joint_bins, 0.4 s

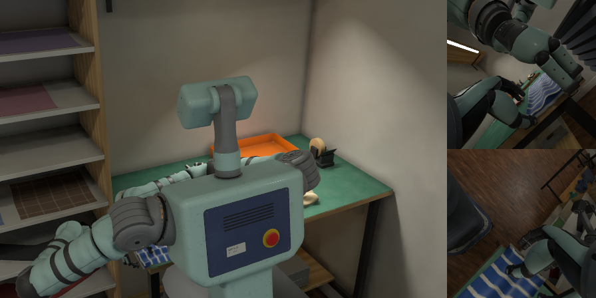R joints 84 1 -77 80 101 -102 38, 341 132 25, -1 -57 -82, 0 82 -57, 45, tips 13 11 104, 18 68 105, 3 68 105. L joints 29 52 -36 95 148 -64 -73, 422 132 26, -1 -62 -79, 0 79 -62, 44, tips 13 -11 105, 18 -68 105, 3 -68 106. Torso joints 196. Base. Camera -855 539 1013, 78 -44 -44, -48 -87 2

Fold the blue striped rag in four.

121 129 124 127 120 133 123 143 128 128 128 128 128 128 128 128 128 125 117 131 119 121 123 127 140 128 128 128 128 128 128 128 128 128 128 128 128 128
